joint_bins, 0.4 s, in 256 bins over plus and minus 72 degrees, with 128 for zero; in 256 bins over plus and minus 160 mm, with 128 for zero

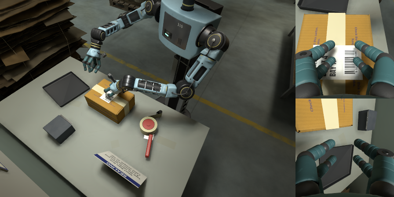R joints 19 54 -22 109 59 -59 9, 556 -261 213, 58 32 -75, 73 20 66, 34, tips 18 -25 131, 19 25 131, -19 25 131, -19 -25 131. L joints 35 7 -47 79 51 -60 59, 520 -104 141, 23 -67 -71, -95 -32 0, 35, tips 19 26 131, 19 -26 131, -19 -27 131, -19 25 131. Torso joints 757. Base. Camera 773 543 914, -41 -46 -79, -78 63 4

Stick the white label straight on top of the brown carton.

128 128 128 129 128 128 128 77 128 128 128 128 128 128 128 128 128 128 128 128 130 129 129 134 127 123 133 81 128 128 128 128 128 128 128 128 129 128 128 128 128 128 128 128
